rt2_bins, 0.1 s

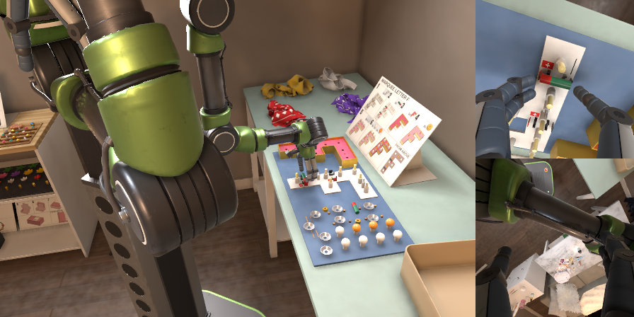R 234 -343 1600, 0 0 -100, 100 0 0, 126, tips 0 -75 146, 12 74 147, -12 74 147. L 255 500 853, 1 -2 -100, -70 71 -2, 55, tips 0 37 146, 12 -36 147, -12 -36 147. Base. Camera 624 -626 1736, -42 71 -56, 89 45 -9

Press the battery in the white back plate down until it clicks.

0 128 128 128 128 128 128 0 128 128 128 128 128 128 128 128 128 133 122 129 128 128 128 143 128 128 128 128 128 128 128 128 128 128 128 128
